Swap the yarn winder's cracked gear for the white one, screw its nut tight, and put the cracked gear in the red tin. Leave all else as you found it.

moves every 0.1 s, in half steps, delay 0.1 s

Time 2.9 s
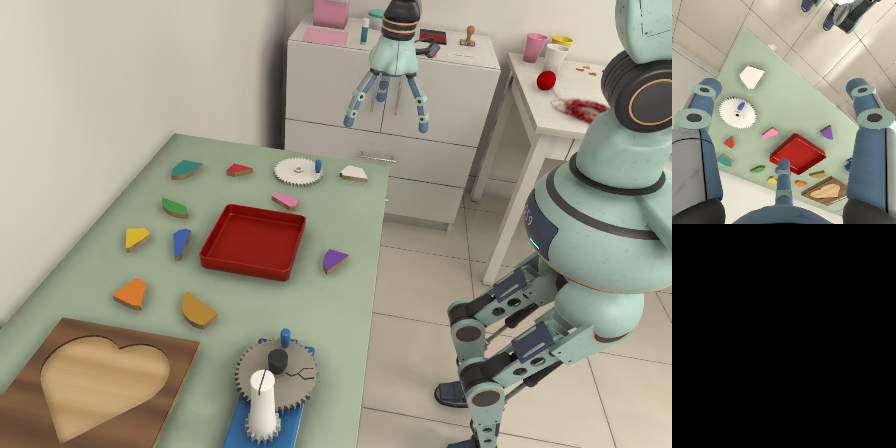C538 R534602468501600500500500400142t500418647i571541647m429541647e600486454

hold
B503503500
B511510500
B522518500
B530524500
B532527500
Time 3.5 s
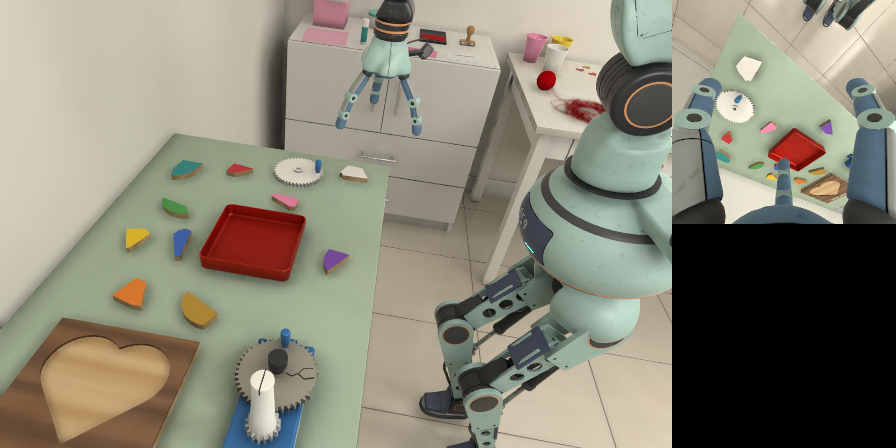C538 R526602462501600500500500400142t500418647i571541647m429541647e592486447

B529525500
B521518500
B511509500
hold
hold
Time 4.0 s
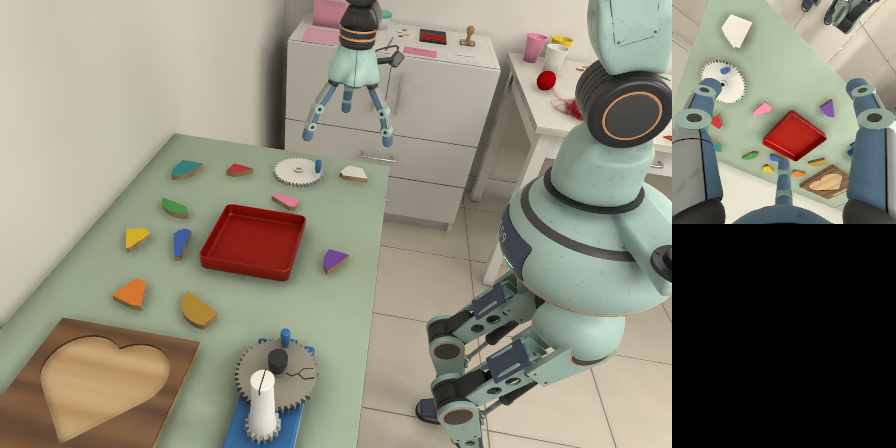C538 R515602453501600500500500400142t500418647i571541647m429541647e582486439

hold
hold
hold
hold
hold
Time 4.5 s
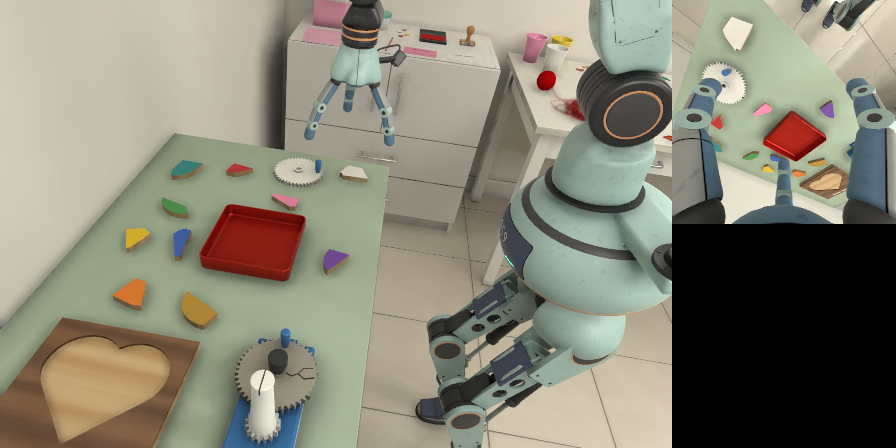C538 R516602453501600500500500400142t500418647i571541647m429541647e583486439

R492500469500532500500t500507500i494497500m506497500
R484500435500568502500t500512500i490494500m510494500
R479500413500590502500t500511500i490494500m510494500
R478500404498602500500t500509499i491495499m509495499
R477502400498608500500t500506500i491495500m509495500
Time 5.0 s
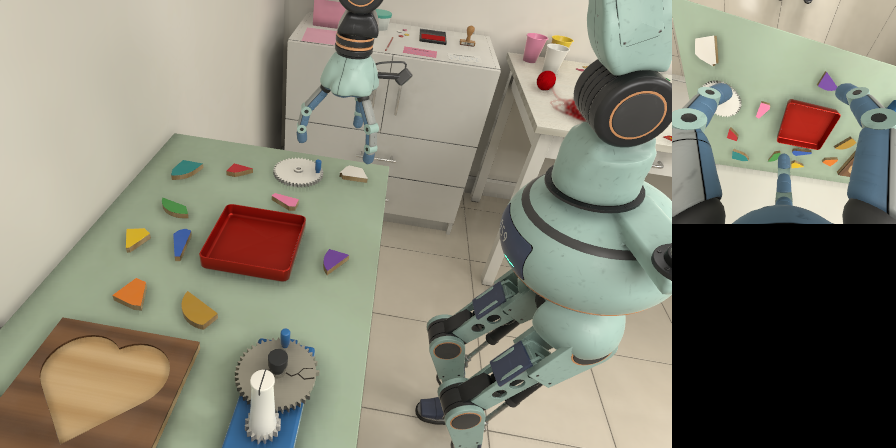C538 R512602439500600501450501413123t500430647i560535647m440535647e582486436

R475502400498608500500t500505500i490495500m510495500
R477500398498608500500t500505500i490494500m510494500
R477500398498608502500t500507500i490494500m510494500
R475500398498610502500t500508500i490494500m510494500
R474500402496608499500t500508500i490494500m510494500
